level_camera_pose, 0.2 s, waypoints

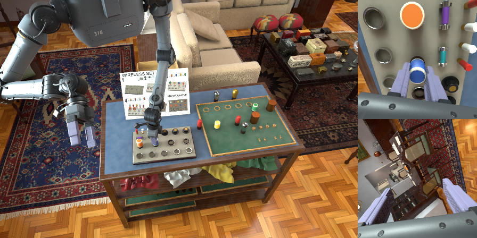R -314 675 488, 23 47 -85, 14 85 51, 94. L -132 1138 845, 1 100 0, 13 0 99, 30. Base. Camera 2030, 0 75 66, 100 0 0
R422669372523547415514585551094 L467785461501600500513500599030 B500500500

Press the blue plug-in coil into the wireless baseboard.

L467784461501600500513500599045
